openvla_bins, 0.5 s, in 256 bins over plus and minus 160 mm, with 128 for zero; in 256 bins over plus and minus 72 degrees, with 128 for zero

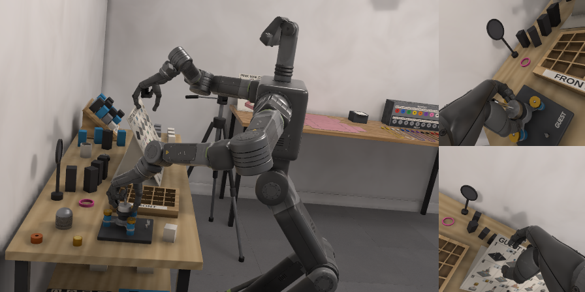R -276 -150 1771, -14 95 27, -99 -16 6, 45, tips 15 17 124, 24 77 125, 7 77 126, -10 40 66, -21 40 59. L -288 183 1431, -13 95 27, 94 21 -27, 45, tips 15 -16 125, 23 -76 125, 7 -77 125, -10 -40 66, -22 -40 59. Base. Camera 690, 14 -95 -27

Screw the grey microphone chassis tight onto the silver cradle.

128 128 128 128 128 128 118 128 128 128 128 128 128 128 128 128 128 128 128 128 128 128 128 128 127 138 61 109 120 128 128 128 128 128 128 128 128 128 128 128 128 129 129 129 128 128 128
